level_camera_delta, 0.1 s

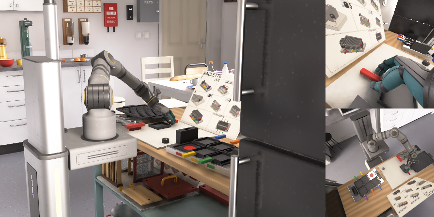R 40 520 2021, 37 88 29, 62 0 -79, 28, tips 13 19 104, 20 60 105, 5 59 105. Base. Camera 1409, 0 22 98, 100 0 0

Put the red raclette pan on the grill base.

R498501502499501500494t500504500i500495500m500496500 B500500500
